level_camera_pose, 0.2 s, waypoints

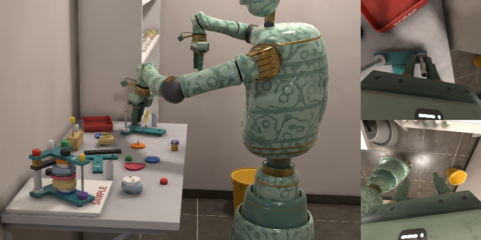R 94 439 2420, 0 100 -1, -26 1 96, 60. L -161 601 2078, -20 97 13, 53 0 85, 26. Base. Camera 1486, 1 28 96, 100 -3 0
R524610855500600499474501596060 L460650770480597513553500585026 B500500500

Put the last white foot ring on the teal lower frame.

R524610855499600499474501596060 L460650770480597512552500585040
